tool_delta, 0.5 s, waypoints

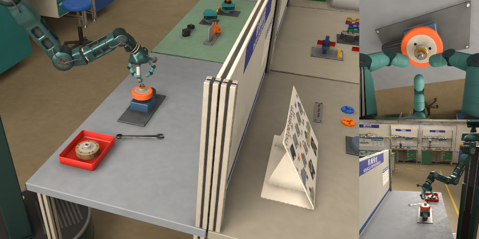R -163 891 1687, 9 100 3, -89 9 -45, 35, tips 0 -26 136, 23 13 136, -22 13 136. Base. Camera 1059, 1 55 83, 100 -2 0

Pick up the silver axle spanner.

R500499479568515500499t500500500i500500500m500500500 B500500500
